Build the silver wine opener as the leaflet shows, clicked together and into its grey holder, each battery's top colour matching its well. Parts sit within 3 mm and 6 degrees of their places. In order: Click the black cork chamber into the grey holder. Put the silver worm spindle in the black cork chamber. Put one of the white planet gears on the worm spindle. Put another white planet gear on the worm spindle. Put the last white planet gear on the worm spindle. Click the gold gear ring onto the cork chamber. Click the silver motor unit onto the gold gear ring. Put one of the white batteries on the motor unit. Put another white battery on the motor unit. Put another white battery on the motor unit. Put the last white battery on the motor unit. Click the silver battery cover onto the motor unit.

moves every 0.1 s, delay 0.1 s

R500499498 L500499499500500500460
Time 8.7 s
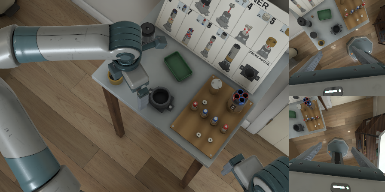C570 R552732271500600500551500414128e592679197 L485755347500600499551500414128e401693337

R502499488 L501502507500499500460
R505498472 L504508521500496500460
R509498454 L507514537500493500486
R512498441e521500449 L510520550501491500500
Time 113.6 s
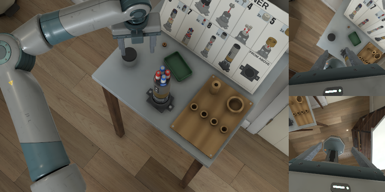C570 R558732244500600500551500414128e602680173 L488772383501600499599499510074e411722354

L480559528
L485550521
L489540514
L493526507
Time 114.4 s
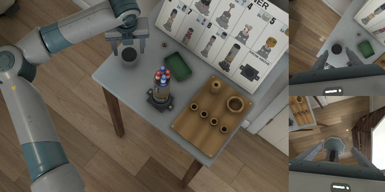C570 R558731244500600500551500414128e602680173 L481795394500600500599500510074e407740354

hold
L500508498
L500517498
L499525498
L499527499
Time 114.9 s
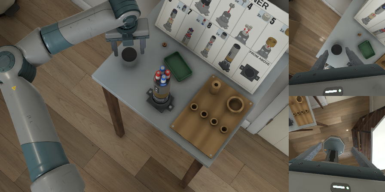C570 R558732244500600500551500414128e602680173 L482797394500600500599500510074e407741354

L499525498
L499520498
L500512498500500500500
hold
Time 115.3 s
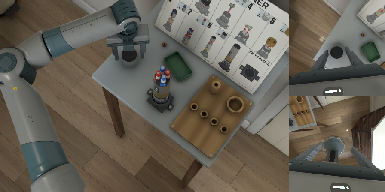C570 R558732244500600500551500414128e602680173 L481805394500600500599500510074e406744354

hold
hold
hold
L499499499500500500465
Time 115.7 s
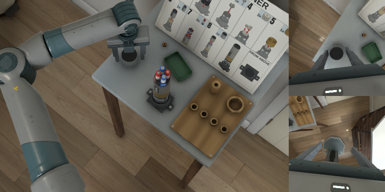C570 R558732244500600500551500414128e602680173 L482807394500600500599500510074e406744354

hold
hold
hold
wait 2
L499482498
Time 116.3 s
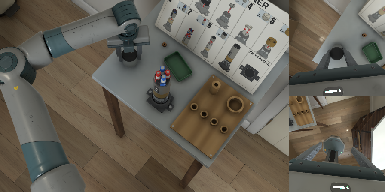C570 R558732244500600500551500414128e602680173 L482807394500600500599500510051e406743354

L499464498
L500444497
L501433496
L502427494e509460502
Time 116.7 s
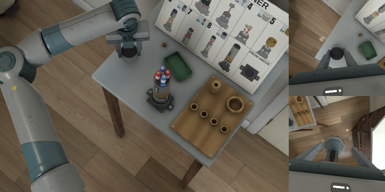C570 R558732244500600500551500414128e602680173 L482797394500600500599500510051e407742354

L503425491
L506424488
L508425485
L511425482
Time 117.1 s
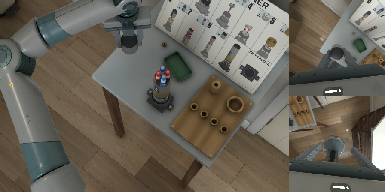C570 R558732244500600500551500414128e602680173 L483775392500600500599500510051e409730354

L515428477
L519431471e516432486
L523436465e517429482
L528444458e518434480
